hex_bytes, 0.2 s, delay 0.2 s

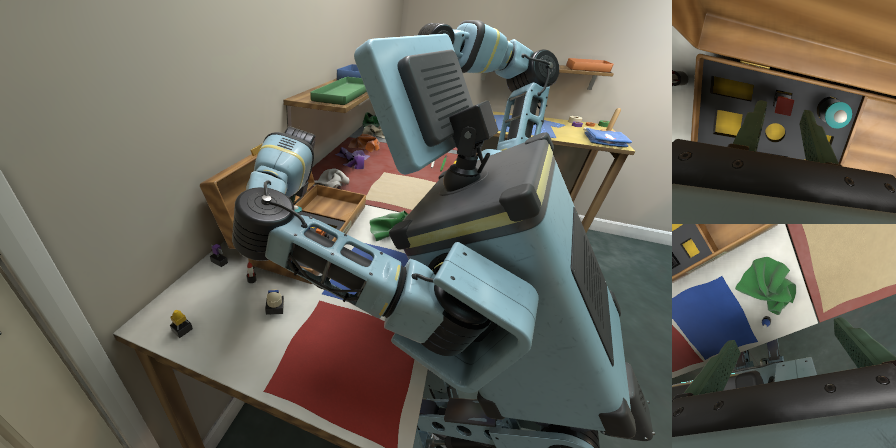R 244 264 920, 0 100 0, 54 0 84, 110. L -133 478 794, -23 97 10, 38 0 92, 40. Base. Camera 1374, 1 55 84, 100 -3 0

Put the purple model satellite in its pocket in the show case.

80080080080080080000082871E7717B9826944900800800800
